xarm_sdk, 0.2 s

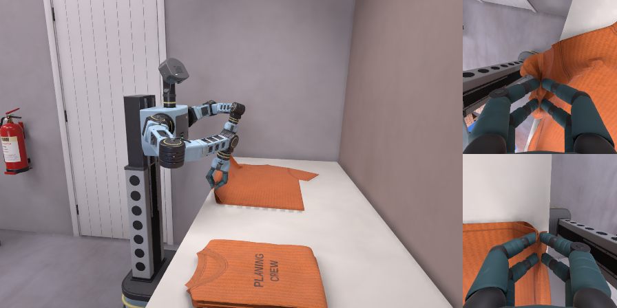R 331 -201 81, -27 -1 -96, -96 -4 27, 0, tips 18 -9 128, 19 7 128, -19 8 128, -19 -8 128. L 289 277 173, -32 -5 -95, 91 26 -32, 1, tips 19 10 128, 19 -8 128, -19 -8 129, -19 8 128. Base. Camera 602 -1429 544, -15 96 -24, 99 16 1
right.set_servo_cartesian([331.1, -200.6, 81.2, 164.3, -0.1, -87.8])
right.set_gripper_position(0)
right.move_thumb(18.3, -9.3, 128.0)
right.move_index(18.6, 6.9, 127.8)
right.move_middle(-18.6, 7.8, 127.7)
right.move_ring(-18.6, -8.3, 127.8)
left.set_servo_cartesian([289.0, 277.4, 173.1, -161.0, -2.1, 105.4])
left.set_gripper_position(8)
left.move_thumb(18.9, 9.6, 128.2)
left.move_index(18.6, -7.7, 128.0)
left.move_middle(-18.6, -7.9, 128.7)
left.move_ring(-18.6, 7.9, 128.3)
base.move(0.0, 0.0, 0.0)

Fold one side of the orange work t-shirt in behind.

right.set_servo_cartesian([332.5, -200.0, 72.0, 161.6, 0.1, -87.8])
right.move_thumb(18.4, 12.5, 115.1)
right.move_index(18.6, -25.0, 104.4)
right.move_middle(-18.6, -24.1, 104.5)
right.move_ring(-18.6, 24.4, 103.9)
left.set_servo_cartesian([304.5, 278.3, 162.6, -160.6, -0.5, 102.8])
left.set_gripper_position(0)
left.move_thumb(18.5, -12.1, 115.5)
left.move_index(18.6, 24.6, 104.2)
left.move_middle(-18.6, 26.2, 103.3)
left.move_ring(-18.6, -25.8, 103.7)
base.move(0.1, 0.2, 0.0)
